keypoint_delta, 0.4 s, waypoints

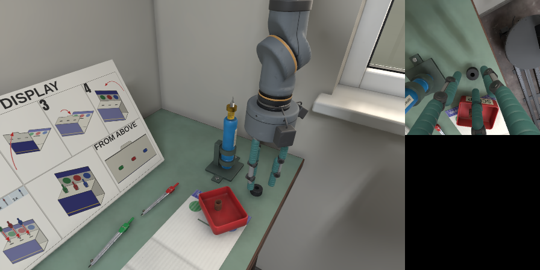R 142 429 453, 0 100 1, 96 0 -29, 46. Base. Camera 1258, 1 56 83, 100 -2 0

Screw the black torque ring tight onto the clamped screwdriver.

R498527501507501497495501499 B500500500
